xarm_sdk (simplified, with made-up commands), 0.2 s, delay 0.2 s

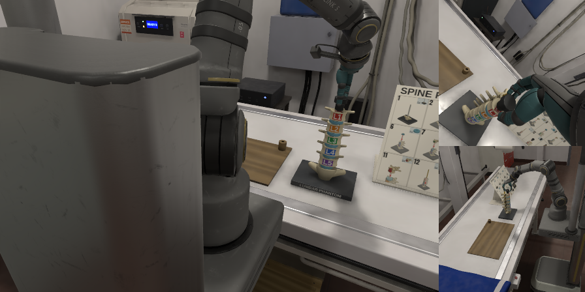R 513 -132 269, -1 -1 -100, 100 0 -1, 39, tips 12 14 104, 20 65 105, 5 65 105. Base. Camera -280 -195 515, 78 41 -47, 47 -88 1
arm.set_servo_cartesian([512.5, -132.0, 268.6, -179.4, 0.3, 90.1])
arm.set_gripper_position(408)
arm.move_thumb(12.1, 13.8, 104.4)
arm.move_index(20.1, 64.9, 105.3)
arm.move_middle(5.2, 65.2, 105.4)
base.move(0.0, 0.0, 0.0)

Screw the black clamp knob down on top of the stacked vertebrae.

arm.set_servo_cartesian([514.4, -131.7, 269.7, -179.9, 0.1, 140.8])
arm.set_gripper_position(415)
arm.move_thumb(12.2, 13.6, 104.5)
arm.move_index(20.0, 65.4, 105.3)
arm.move_middle(5.1, 65.5, 105.4)
